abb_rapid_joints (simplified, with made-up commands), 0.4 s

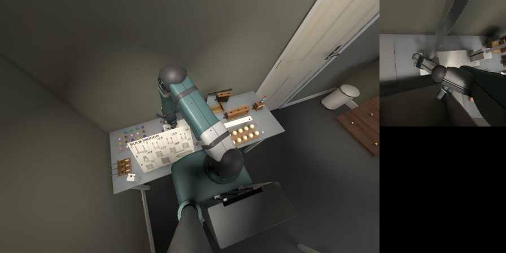R joints -19 59 109 13 69, 443 170 148, -40 45 -79, 50 -62 -61, 0, tips 108 38 70, 20 37 112, 5 40 110. Torso joints 875. Base. Head -18 62. Camera 1 154 1028, 45 -14 -88, -31 -95 0
MoveAbsJ [-18.8,58.8,109.2,13.2,68.7], v10, fine, tool0;
g_MoveTo 0.0;
Set_thumb [108.1,37.9,70.0];
Set_index [20.1,37.4,111.7];
Set_middle [5.1,39.6,109.7];
Set_torso [875.0];
Set_base [0.0,0.0,0.0];
Set_head [-17.9,62.0];

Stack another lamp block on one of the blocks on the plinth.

MoveAbsJ [-9.3,57.6,112.3,14.3,42.0], v200, fine, tool0;
g_MoveTo 0.5;
Set_thumb [108.1,38.1,69.9];
Set_index [20.0,36.7,111.6];
Set_middle [5.0,39.5,109.7];
